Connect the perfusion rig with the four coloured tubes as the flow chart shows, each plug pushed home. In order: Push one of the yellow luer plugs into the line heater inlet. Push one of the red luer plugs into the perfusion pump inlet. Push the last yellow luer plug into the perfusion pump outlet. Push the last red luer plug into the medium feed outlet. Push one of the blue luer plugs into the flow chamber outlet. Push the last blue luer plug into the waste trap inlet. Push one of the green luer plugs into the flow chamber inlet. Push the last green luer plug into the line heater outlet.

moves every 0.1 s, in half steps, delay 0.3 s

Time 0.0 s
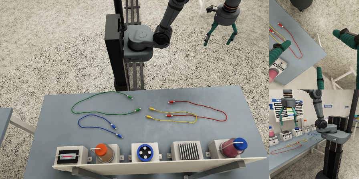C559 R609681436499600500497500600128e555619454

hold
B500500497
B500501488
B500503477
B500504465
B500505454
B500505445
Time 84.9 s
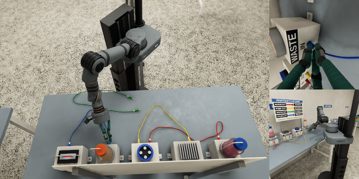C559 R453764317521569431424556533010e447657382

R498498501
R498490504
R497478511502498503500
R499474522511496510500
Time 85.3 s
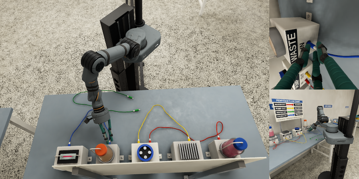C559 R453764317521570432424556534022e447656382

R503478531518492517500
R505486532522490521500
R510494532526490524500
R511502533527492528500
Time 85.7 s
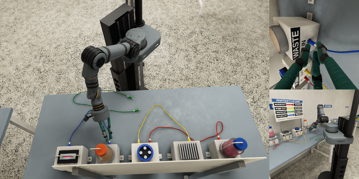C559 R452760321518574436421550535022e449651384

R513504537527490528500
R515506540527490528500
R514506546524488528500
R514506554523484526500
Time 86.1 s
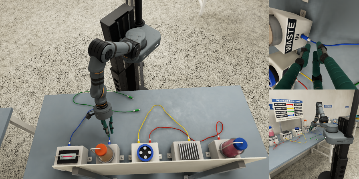C559 R454759328507587451411527536022e459642386

R515508563522478524500
R514508569516474518500
R512508574511470514500
R511508575502466508500
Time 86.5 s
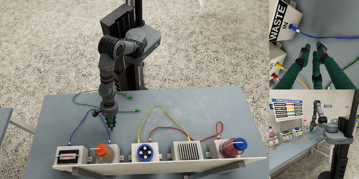C559 R457760339493594467404503528022e471637386

R510510574496466500500
R507510569490468495500e465506550
R504512561487468489500e445512548
R502512557482470485500e433518555
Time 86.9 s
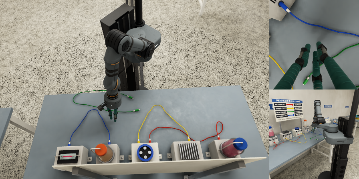C559 R460761354493595469400494504022e478636394

R506510557482472483500e428524555
R510508559482472483500e426526555
R511506561483472480500
R513502564485474476500
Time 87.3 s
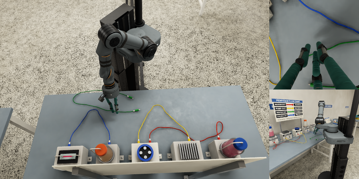C559 R461763368510590458402502481022e469639406

R516500572490474476500
R521494581496474474500
R526490589500474472500
R531494586505474474500
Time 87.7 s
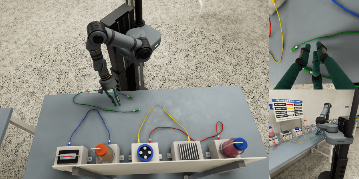C559 R464764381532581451409513461022e450645418

R532498576510478478500
R528508551511484484500
R524518525509490492500
R514516508507494496500
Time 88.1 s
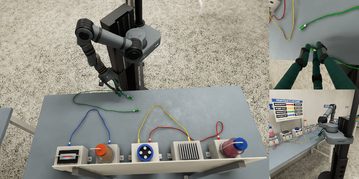C559 R470762400555572459422528444022e433649430

Re529508494
Re532500499
Re534498503
Re533500504
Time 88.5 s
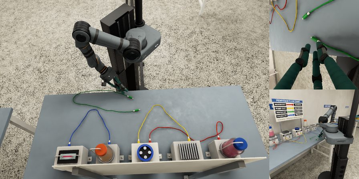C559 R475764405562570466428536441022e428653431

Re533500504
Re533502504
R498502501
Re531500505
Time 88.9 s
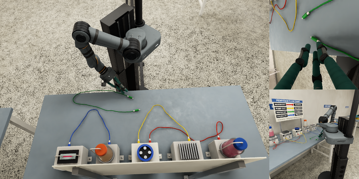C559 R474764405562571467428536441022e427653430

hold
hold
R512512486500498500500
R524524474500496500500
R526530473
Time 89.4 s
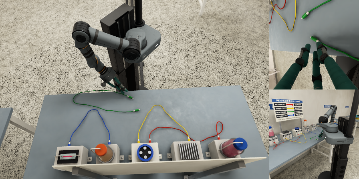C559 R474765405562571467428536441022e427653430

R518530480499498503500
R509526492
R502520499
R500514500
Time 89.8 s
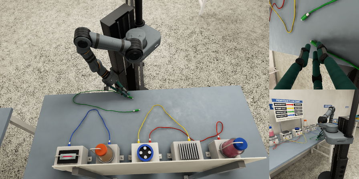C559 R479770400563571468429536440022e428658425

R500508500
hold
hold
R500508500501500502490
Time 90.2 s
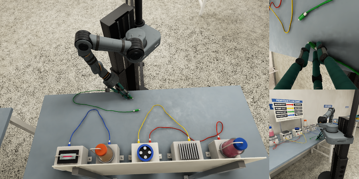C559 R479773400563571468429535439022e428662423

R500508500501500502490e528506500
R500508500501500502490e528506500
R500506496500500500483
hold
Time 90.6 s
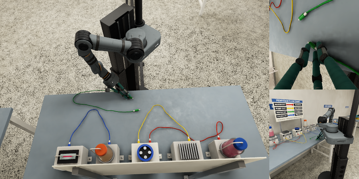C559 R479773400563571468429535439021e428662424

hold
hold
hold
hold
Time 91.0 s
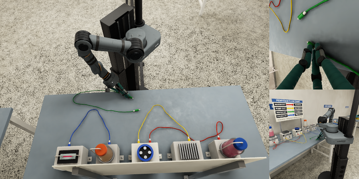C559 R479774400563571468429536439010e428662423

hold
hold
hold
R497488495500502500500
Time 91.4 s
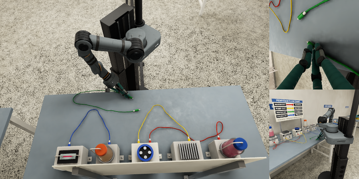C559 R479774400563571468429535439009e428662423

R492472491500504500500
R476460475500510500500
R458456458498518501500e542458493
R442460439498526501500
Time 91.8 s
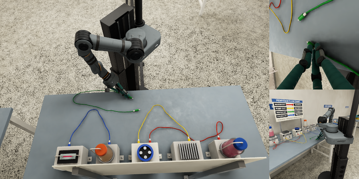C559 R478772399562571468428535440010e428661423

R433470428499532503500
R423480420499536503500
R419486420497536502500
R419490420497534502500
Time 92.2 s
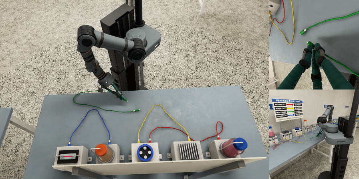C559 R469763389556572459420535451010e435652421

R423492420497534502500
R423494420498534504500
R422494421498534504500
R422496418498532504500
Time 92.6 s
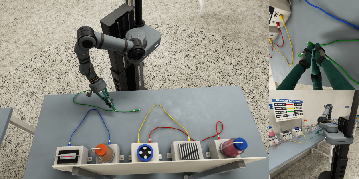C559 R452761372543573447410533472010e436650417

R422496418498532504500
R421500419498534504500
R422504421497534502500
R420508422497534502500
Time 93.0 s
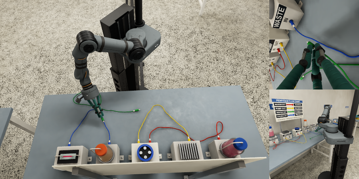C559 R436759354528573438405531494010e437651410

R421514424498534504500
R432518427498530504500
R445518433497526502500
R462514446498518501500
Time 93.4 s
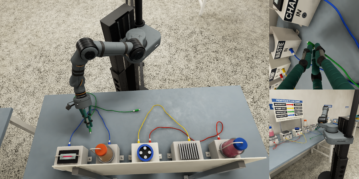C559 R419761337512573432406530516010e437656403

R481510460
R493506476499504503500
R497502488
hold
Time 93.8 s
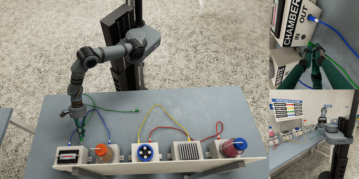C559 R409764323501572431409530530010e437663395

hold
hold
hold
R502500492
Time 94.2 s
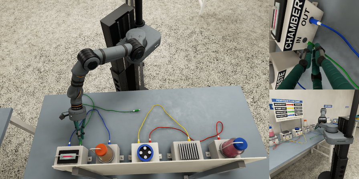C559 R409764321499572430409529531010e438664393

R502500485
R502500485
R500500488
R502500487499500498500
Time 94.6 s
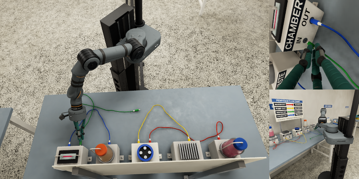C559 R409764320500572430409529531010e438664393

R502500487497500499500
R503500486
R506500482496498500500
hold
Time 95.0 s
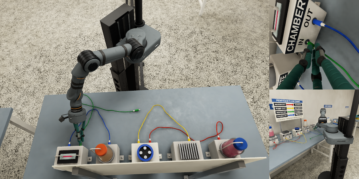C559 R409764317500572430410530531010e438665391

hold
hold
R506500475
R508500467496498500500
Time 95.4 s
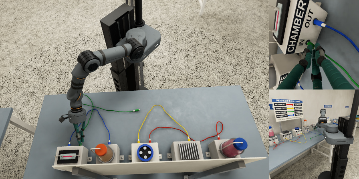C559 R409764316500571429410530530010e438666391

R508500467
hold
R505500481498498501500
R503500489500498500500
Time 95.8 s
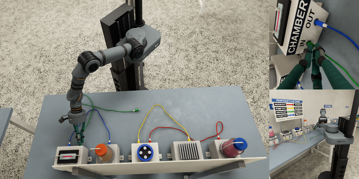C559 R409764315500571429410530531010e438667390

R501500497500500500500
R499500503500500500500
R500500504
hold
